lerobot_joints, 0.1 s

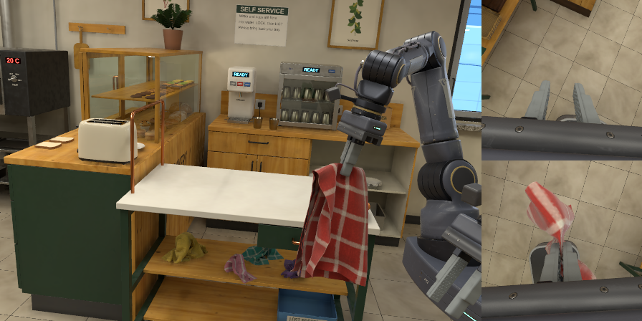R joints 3 7 37 103 -31 72 42, 404 -124 1202, 26 -1 -97, -2 -100 0, 4. L joints 7 -3 14 128 -41 30 32, 415 225 1110, 52 -1 -85, -2 -100 0, 30. Torso joints 591. Base. Camera 863 665 1452, -26 -93 -27, -96 26 6
{"right_j1.pos": 2.7, "right_j2.pos": 7.3, "right_j3.pos": 36.6, "right_j4.pos": 103.4, "right_j5.pos": -31.2, "right_j6.pos": 71.5, "right_j7.pos": 42.3, "right_grip.pos": 3, "left_j1.pos": 7.4, "left_j2.pos": -3.0, "left_j3.pos": 14.3, "left_j4.pos": 128.1, "left_j5.pos": -41.5, "left_j6.pos": 30.3, "left_j7.pos": 32.2, "left_grip.pos": 28, "t1.pos": 590.9, "forward.pos": 0.0, "left.pos": 0.0, "turn_left.pos": 0.0}

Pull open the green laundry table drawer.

{"right_j1.pos": 2.7, "right_j2.pos": 7.0, "right_j3.pos": 36.7, "right_j4.pos": 103.5, "right_j5.pos": -31.2, "right_j6.pos": 71.5, "right_j7.pos": 42.3, "right_grip.pos": 5, "left_j1.pos": 7.4, "left_j2.pos": -3.3, "left_j3.pos": 14.4, "left_j4.pos": 128.6, "left_j5.pos": -41.9, "left_j6.pos": 29.7, "left_j7.pos": 32.6, "left_grip.pos": 28, "t1.pos": 590.9, "forward.pos": 32.2, "left.pos": -1.7, "turn_left.pos": -6.3}
